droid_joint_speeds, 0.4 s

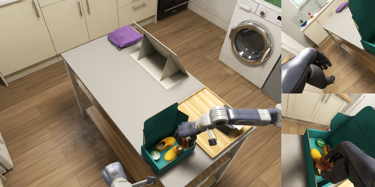R joints 43 63 -89 100 59 -59 7, 482 -56 115, -1 0 -100, 66 75 -1, 27, tips 15 22 125, 21 64 126, 4 64 125, -13 63 122, -28 59 109. L joints 82 81 -94 111 62 -45 25, 499 297 191, 17 -4 -99, -96 20 -17, 24, tips 15 -27 124, 21 -67 126, 4 -66 125, -12 -67 122, -27 -69 109. Torso joints 603. Base. Camera 162 429 1111, 53 -38 -76, -59 -81 0

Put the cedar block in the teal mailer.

[-0.35, -0.11, 0.00, -0.47, -0.09, 0.22, -0.07, 0.88, 0.000, 0.000, 0.000, 0.000, 0.000, 0.000, 0.000, 0.000, 0.000, 0.000, 0.000, 0.000, 0.000, 0.000, 0.000, 0.00, 0.00, 0.00, 0.00, 0.00, 0.00, 0.00, 0.75, 0.000, 0.000, 0.000, 0.000, 0.000, 0.000, 0.000, 0.000, 0.000, 0.000, 0.000, 0.000, 0.000, 0.000, 0.000, 0.000, 0.000, 0.000, 0.000]
